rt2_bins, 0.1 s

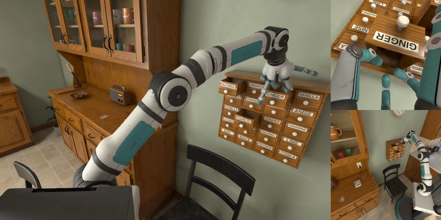R 395 -709 484, 36 -53 -77, 93 16 32, 32, tips 0 -24 132, 113 -37 129, 14 20 133, -14 19 132, -113 -37 129. Camera -329 -195 709, 91 -3 -42, -3 -100 0

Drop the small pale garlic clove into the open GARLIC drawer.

0 122 133 128 128 128 128 206 128 129 128 128 128 128 128 128 128 128 128 128 128 128 128
